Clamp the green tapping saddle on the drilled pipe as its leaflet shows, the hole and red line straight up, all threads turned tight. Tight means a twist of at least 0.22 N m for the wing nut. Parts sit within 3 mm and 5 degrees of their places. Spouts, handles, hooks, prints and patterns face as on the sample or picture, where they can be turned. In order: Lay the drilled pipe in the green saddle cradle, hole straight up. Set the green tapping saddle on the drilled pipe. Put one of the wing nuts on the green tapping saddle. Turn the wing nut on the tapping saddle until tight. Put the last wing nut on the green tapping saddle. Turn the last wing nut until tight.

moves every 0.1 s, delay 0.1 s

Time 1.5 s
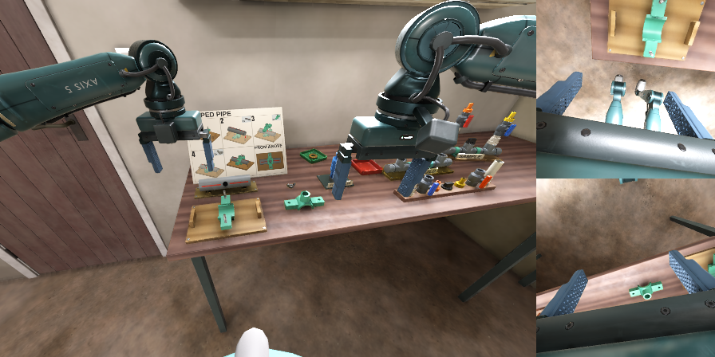C535 R542556314499600501400499494110e609514282 L449564346499600500600501507110e399525292

hold
B504501500
B516504501
B530509503
B544513504
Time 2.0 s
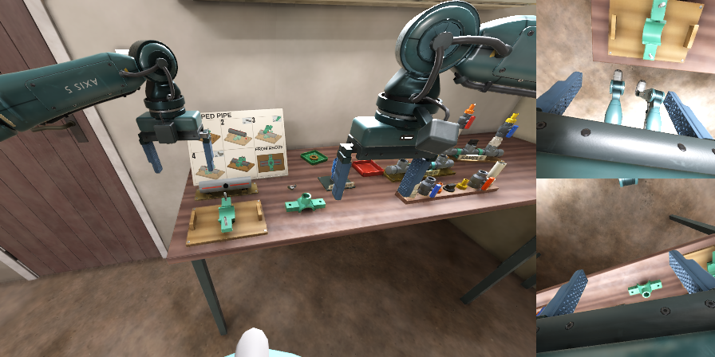C535 R542556315499600501400499493110e609514283 L449564346499600501600501507110e398525292

B552515504
B555516504
B552515504
B545513504
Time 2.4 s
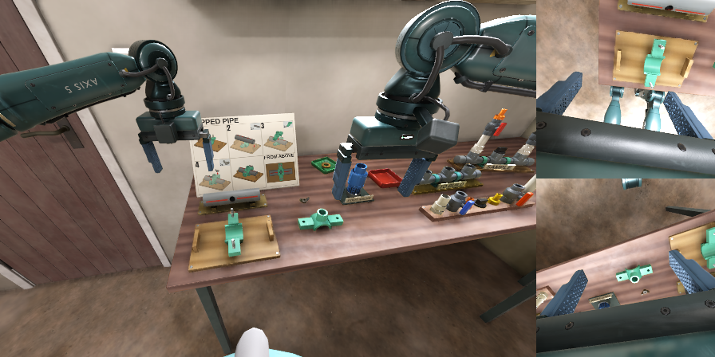C535 R542556314499600501400499494110e610514279 L449565346499600500600501507110e400525289

B533509503
B519505501
hold
hold
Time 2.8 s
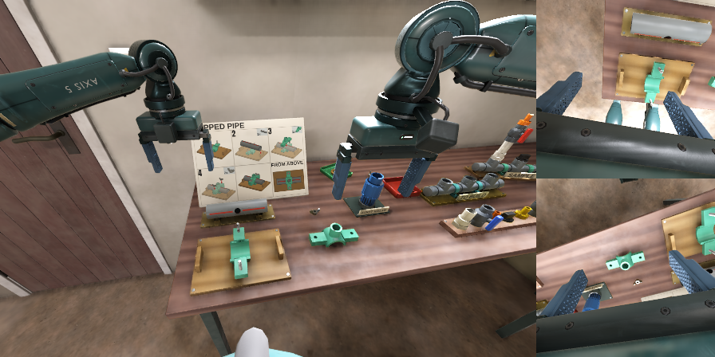C535 R542556314500600500400500494110e609514281 L449565346499600500600501507110e399525291

hold
hold
hold
hold
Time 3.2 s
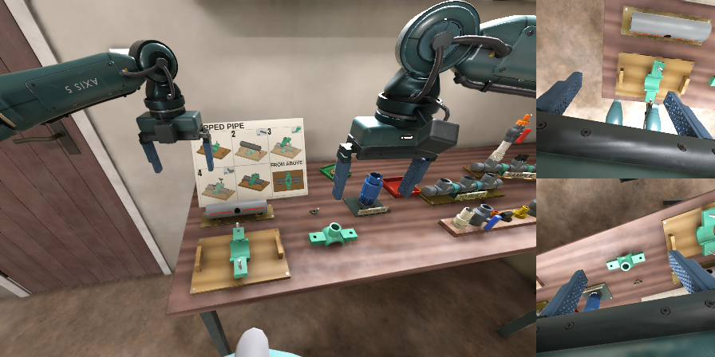C535 R542556314499600501400499494110e609514282 L449565346499600500600501507110e399525291

hold
R501504504500500500460 L502504501502495500460
R502509509500500500460 L504508503504490500460
R502513512500499500460 L505512504505486500460
R502516513500499500460 L506515505506483500500
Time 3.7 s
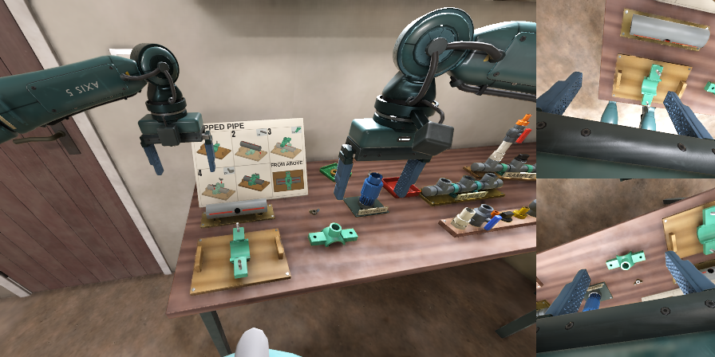C535 R542557316499600501400499494097e609515283 L450566346499600503599500514110e399525291

R502518513500499500460 L506517505506481500500
R502518513 L505516505506482500460
R502518513 L505516505507482499467
R502518513500499500500 L505516505507482498500
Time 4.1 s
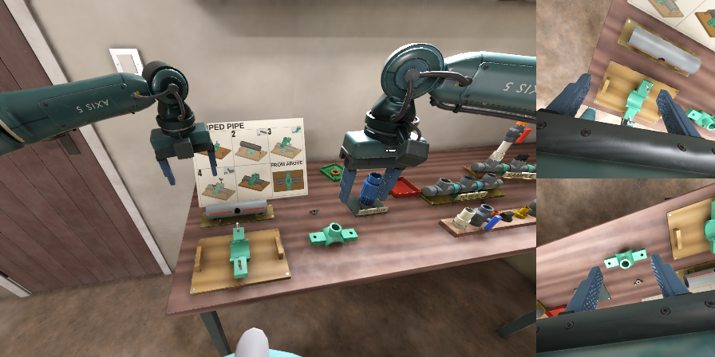C535 R543565322499600500400499492061e609518285 L452573348497599512592498539084e398527292

R502519513 L505516505507482498500
R502518513500499500500 L505516505507482497500
R502518512e497504505 L505517504507482497500
R502518512 L505517504507482497500
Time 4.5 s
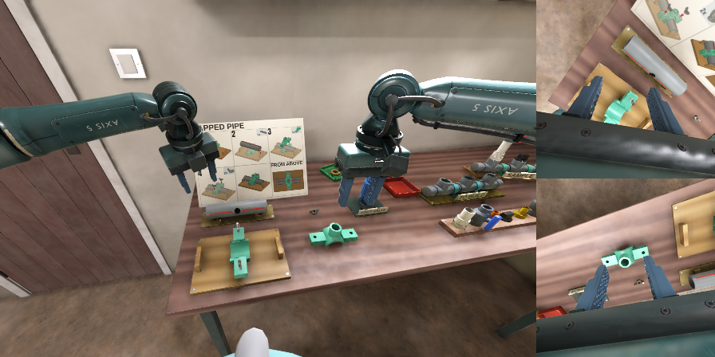C535 R544573328499600500400499491048e608522288 L455580351496598522578490562060e398530292

R502519512500499500500 L505516505507482496500
R502519512 L505516505507483496500
R502519512500499500500 L504516505507483495500
R502519512501499500500 L505516505507483495500
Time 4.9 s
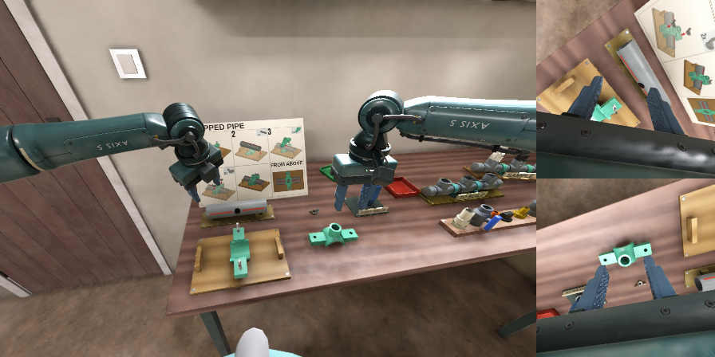C535 R545581333499600500401499490048e607524290 L457587353494595530559479578060e398533293

R502519512 L504516506508482495500
R502519512500499500500 L505516505508483495500
R502519511 L504516505508483494500
R502519511 L504516506507483493500
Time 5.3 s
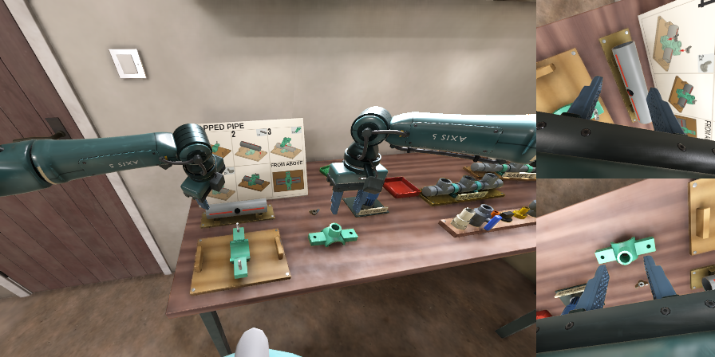C535 R546589338499600500401499489048e605528292 L459594355493592539535465587060e398537294

R502519510500499500500 L504515506507484493500
R502519510e494504506 L503516506508484493500
R502520510 L503516506508484492500
R501519509501499499500 L502515507508485492500
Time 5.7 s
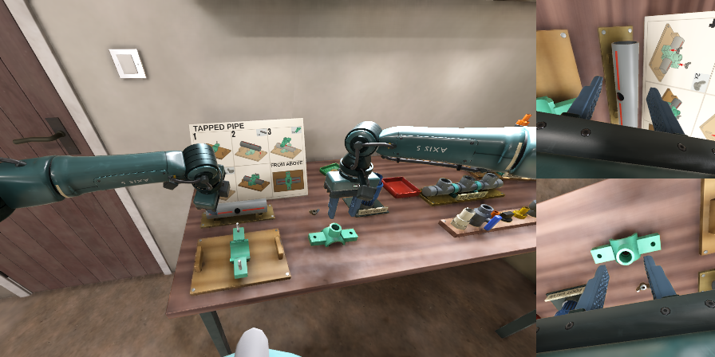C535 R547598343500600499401499487048e603531295 L461601357491588548509453588060e400542295

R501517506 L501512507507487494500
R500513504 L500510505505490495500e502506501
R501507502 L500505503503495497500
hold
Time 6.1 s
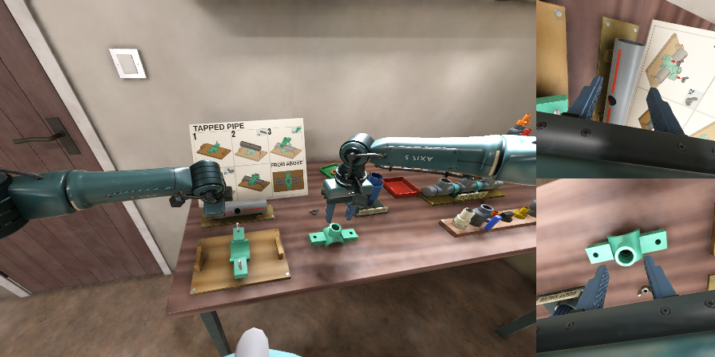C535 R547605346500600500401500487048e602534297 L461606360490583554487445582060e401547296

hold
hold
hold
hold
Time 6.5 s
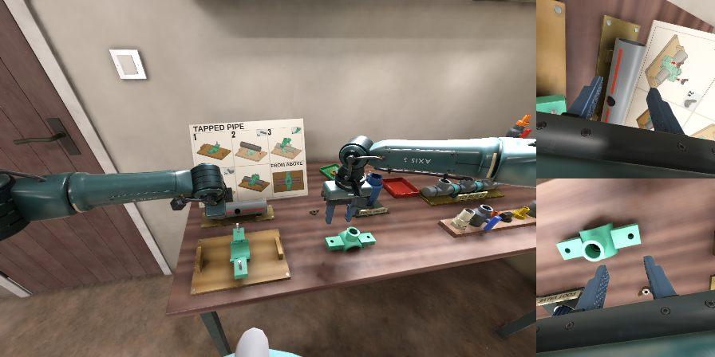C535 R547606346500600500401500487048e602534297 L461607360490583555486444582060e401547296

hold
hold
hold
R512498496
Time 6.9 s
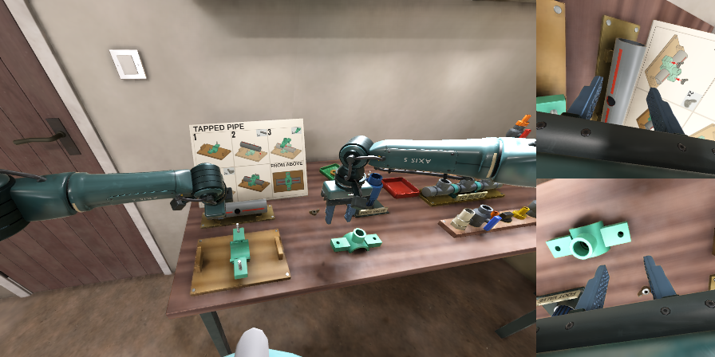C535 R547606346500600500401500487048e602534297 L461607360490583555486444582060e401547296

R525496492
R536497489
R538502488499500501500 L501502501
R526513492 L501514508
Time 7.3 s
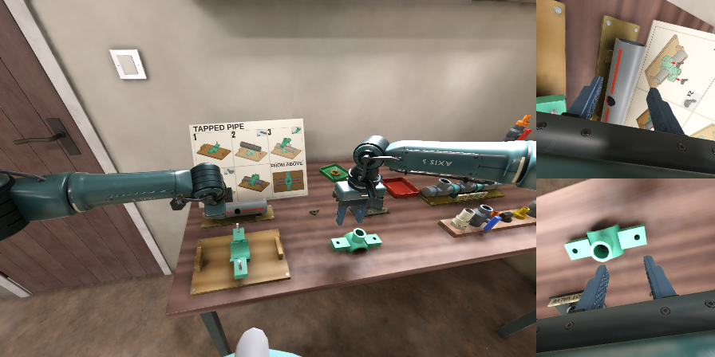C535 R556605343500600500401500487048e608534291 L461607360490583555486444582060e401547296

R510523497 L502526515500501499500
R501527500 L500528517
R499525500 L498523515
R500519499 L499515510
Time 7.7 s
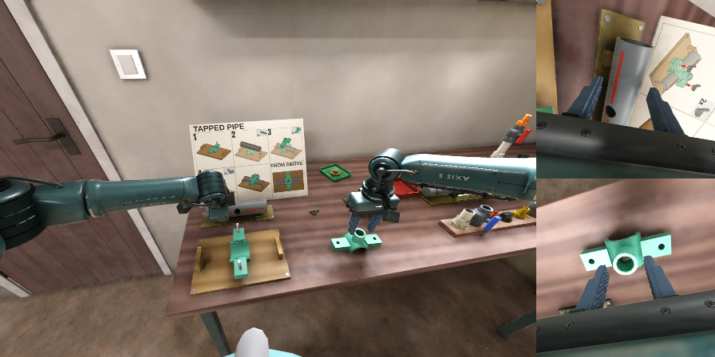C535 R563614341500600500401499487048e612539288 L462617366492583555486444582060e404553297

R500512500 L499509506
L500504503
hold
R500500500 L500500500
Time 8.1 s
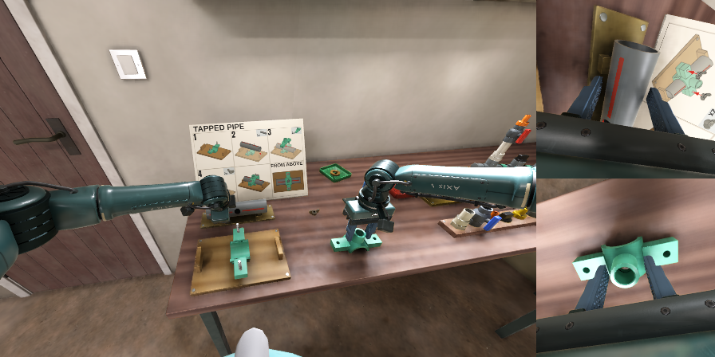C535 R563619341500600500401500487048e612541289 L461620368491583555486444582060e405554298

R500500500500500500460 L500500500500500500460
R500500500500500500460 L500500500500500500460
R500500500500500500460 L500500500500500500460
R500500500500500500463 L500500500500500500460
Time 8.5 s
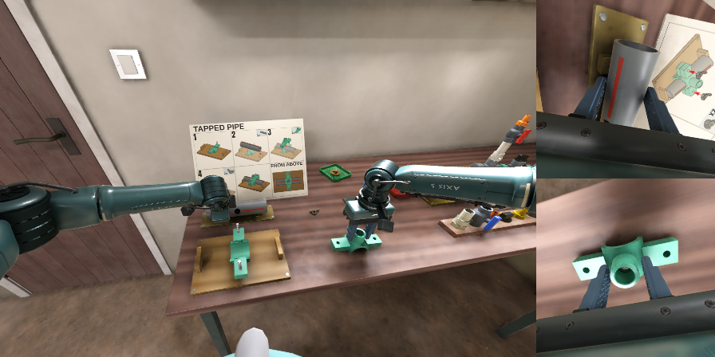C535 R563619341500600500401500487037e612541289 L461620369492583555486444582048e405555298

L500500500500500500490
L500500500500500500490
R500498500 L500498500500500500490
R500489500 L500489500
R500480500500502500500 L500479499499500500500
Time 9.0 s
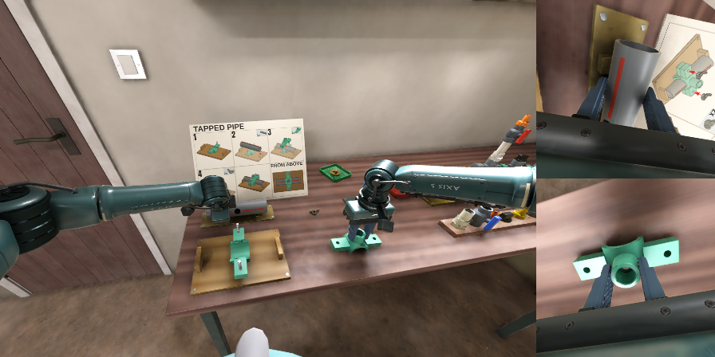C535 R563618341500600500401500487033e612541289 L461620368491583555486444582047e405554298

R499479500500509500500 L501477493493500499500
R497483500500515499500e499489499 L503479487486500498500
R495486500500518499500 L504482482482500497500e502486502
R494486500500519500500 L504484479481500496500e501486501
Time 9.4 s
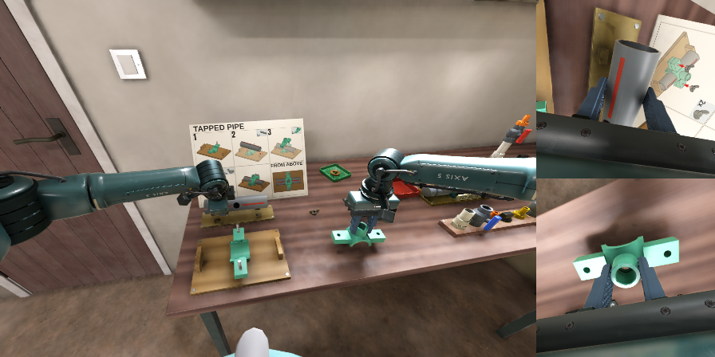C535 R562609341500600500400500502033e612535288 L462610365493590543485457589047e405547298

R493486500500520500500 L505484478482500496500
R493487500500519500500 L505487476482500497500
R492487500500519500500 L504487475482500497500
R492488499500519500500 L504488474482500497500
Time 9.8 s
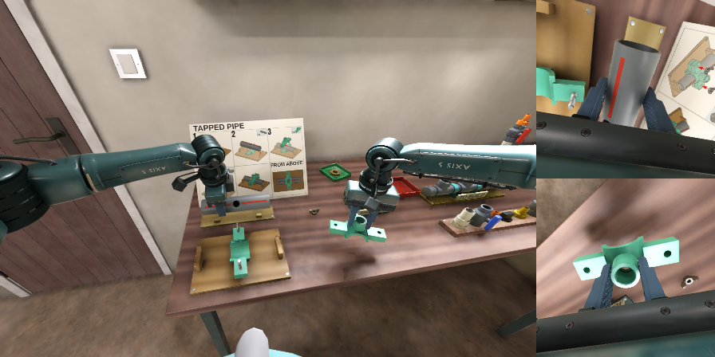C535 R560604341500600500404500527033e611534288 L463605356497598520484480597047e406545298

R491488500501519500500 L504489474482500497500
R491488500501519500500 L504491473482500497500
R491488500500519500500 L505494472481500497500
R491488500500519500500 L505496472481500497500
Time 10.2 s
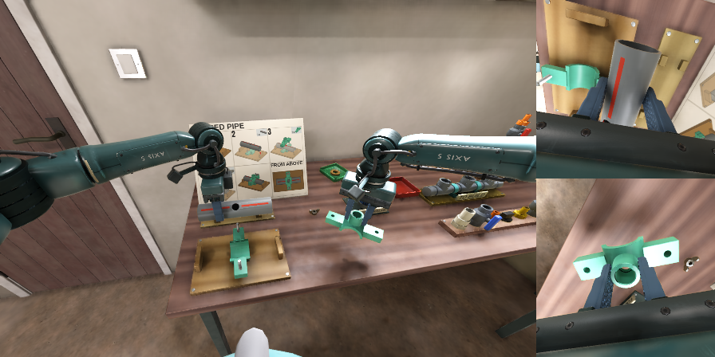C535 R556599341500600500416500554033e610531289 L465600345501600493484507598047e407544299

R491488500500519500500 L505499473482500496500
R491489499500519500500 L504503473482500496500
R491489499500519499500 L504508475482500497500
R490489500500520500500 L504512478482500497500
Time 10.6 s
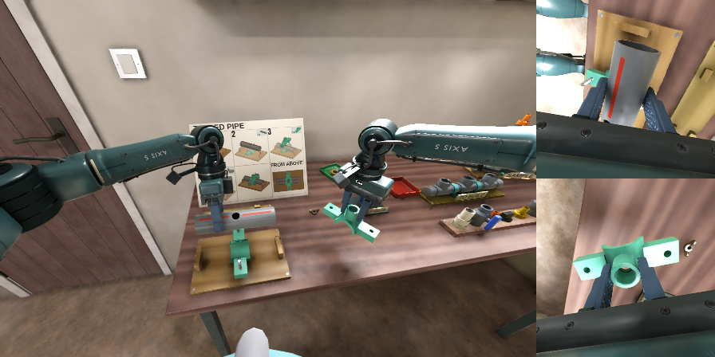C535 R552594341499600500434500575033e608529291 L467600333506594466485534593047e408547300

R490489500500520500500 L503513485485500498500
R491489500500519500500e493490503 L502511492489500498500
R490489500500519500500 L501507497
R490489500500519500500
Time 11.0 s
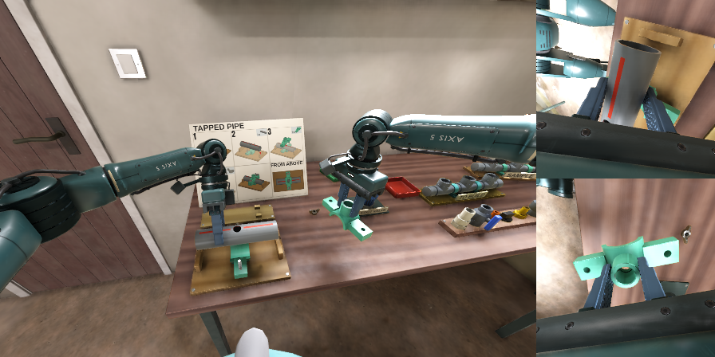C535 R547589340500600500462500593033e604525292 L468605326509583445486556582047e412554301

R492491499500515500500
R494493499500511500500
R497496500500506500500
hold
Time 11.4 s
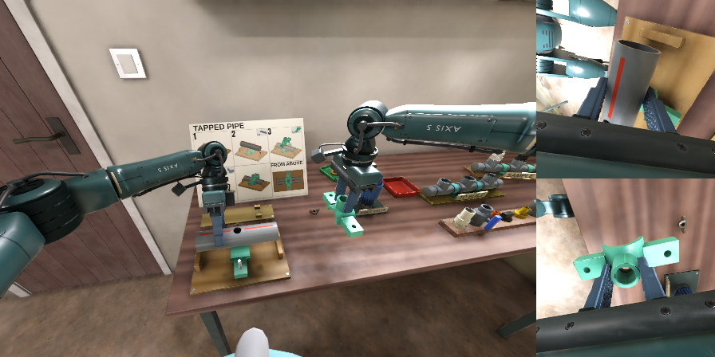C535 R544586340500600500481500598033e603523293 L468606326509583445486556582047e412554301

R500500500
R500500500500500500500
L499501500
L499509500
L499517499500499500500
